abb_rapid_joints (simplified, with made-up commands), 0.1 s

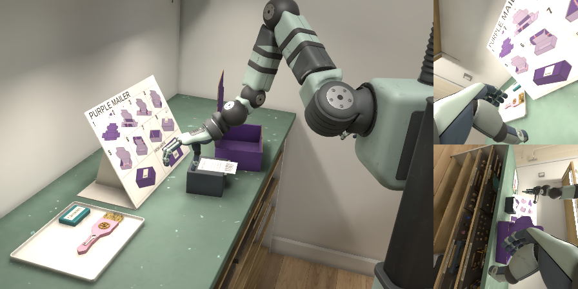R joints 127 -1 -3 113 -53 7 -114, 482 -34 136, 56 23 -80, -28 96 8, 39, tips 13 13 104, 18 65 105, 4 65 105, -11 66 102. L joints 131 13 -26 131 43 11 74, 255 539 141, -16 28 -95, 11 -95 -30, 66, tips 12 0 104, 18 -79 105, 3 -79 105, -11 -79 102. Torso joints 743. Base. Camera -840 595 699, 90 -13 -41, -11 -99 7
T_ROB_R: MoveAbsJ [127.0,-1.1,-2.9,112.7,-53.1,7.2,-114.4], v10, fine, tool0;
T_ROB_R: g_MoveTo 39.5;
T_ROB_R: Set_thumb [12.9,13.0,104.3];
T_ROB_R: Set_index [17.9,65.1,105.4];
T_ROB_R: Set_middle [3.9,65.1,105.2];
T_ROB_R: Set_ring [-10.8,66.1,101.8];
T_ROB_L: MoveAbsJ [130.9,13.3,-26.0,131.3,42.9,11.3,74.4], v10, fine, tool0;
T_ROB_L: g_MoveTo 66.4;
T_ROB_L: Set_thumb [12.3,0.3,104.1];
T_ROB_L: Set_index [17.6,-78.7,105.1];
T_ROB_L: Set_middle [3.3,-78.7,105.2];
T_ROB_L: Set_ring [-10.5,-79.1,101.9];
Set_torso [743.3];
Set_base [0.0,0.0,0.0];

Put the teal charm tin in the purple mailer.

T_ROB_R: MoveAbsJ [127.1,-1.1,-2.9,112.8,-53.1,7.2,-114.4], v10, fine, tool0;
T_ROB_R: g_MoveTo 39.8;
T_ROB_R: Set_thumb [13.4,13.4,104.2];
T_ROB_R: Set_index [17.8,65.2,105.4];
T_ROB_R: Set_middle [3.9,64.7,105.2];
T_ROB_R: Set_ring [-10.7,66.2,101.8];
T_ROB_L: MoveAbsJ [135.2,23.3,-37.0,128.2,35.2,22.7,59.7], v500, fine, tool0;
T_ROB_L: g_MoveTo 66.8;
T_ROB_L: Set_thumb [12.4,0.4,104.1];
T_ROB_L: Set_index [17.6,-78.3,104.8];
T_ROB_L: Set_middle [3.3,-78.5,105.2];
T_ROB_L: Set_ring [-10.5,-78.9,102.0];
Set_base [0.0,0.1,0.0];
